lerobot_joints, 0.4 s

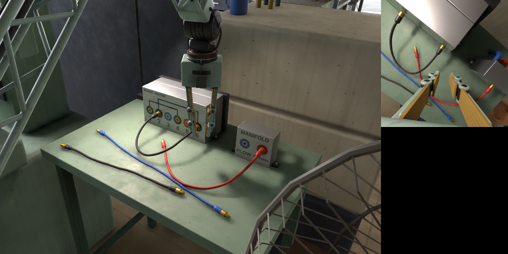R joints -9 43 95 -1 42 -20, 843 116 124, 0 -2 -100, 50 -87 1, 34. Torso joints 145. Base. Camera 55 -376 675, 71 48 -51, 57 -82 1
{"j1.pos": -8.5, "j2.pos": 42.6, "j3.pos": 95.4, "j4.pos": -1.4, "j5.pos": 42.1, "j6.pos": -20.4, "grip.pos": 19, "t1.pos": 145.1, "forward.pos": 0.0, "left.pos": 0.0, "turn_left.pos": 0.0}

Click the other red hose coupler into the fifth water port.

{"j1.pos": -16.1, "j2.pos": 44.2, "j3.pos": 94.7, "j4.pos": 0.0, "j5.pos": 41.3, "j6.pos": -28.5, "grip.pos": 19, "t1.pos": 145.1, "forward.pos": 0.2, "left.pos": 0.0, "turn_left.pos": 0.0}
